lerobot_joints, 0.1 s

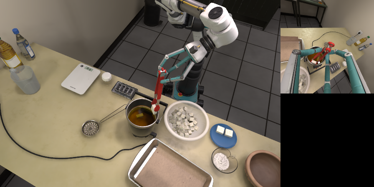R joints 143 17 -117 61 -100 107 -5, 690 -260 402, 37 -68 -62, -88 -48 0, 11, tips 0 -27 198, 4 2 198, -4 3 199. Torso joints 281. Base. Camera 1233 -253 1040, -57 -9 -82, -20 98 3
{"j1.pos": 143.4, "j2.pos": 17.4, "j3.pos": -116.7, "j4.pos": 61.3, "j5.pos": -99.8, "j6.pos": 106.6, "j7.pos": -5.2, "grip.pos": 6, "thumb_x.pos": 0.0, "thumb_y.pos": -26.9, "thumb_z.pos": 198.3, "index_x.pos": 3.9, "index_y.pos": 2.1, "index_z.pos": 197.9, "middle_x.pos": -3.7, "middle_y.pos": 2.5, "middle_z.pos": 198.9, "t1.pos": 280.7, "forward.pos": 0.0, "left.pos": 0.0, "turn_left.pos": 0.0}

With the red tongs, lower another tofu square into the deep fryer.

{"j1.pos": 143.5, "j2.pos": 17.2, "j3.pos": -116.6, "j4.pos": 61.4, "j5.pos": -99.6, "j6.pos": 106.8, "j7.pos": -5.0, "grip.pos": 11, "thumb_x.pos": 0.0, "thumb_y.pos": -11.7, "thumb_z.pos": 194.1, "index_x.pos": -14.6, "index_y.pos": -7.9, "index_z.pos": 188.6, "middle_x.pos": 17.3, "middle_y.pos": -10.2, "middle_z.pos": 188.1, "t1.pos": 280.7, "forward.pos": 0.0, "left.pos": -0.1, "turn_left.pos": 0.0}
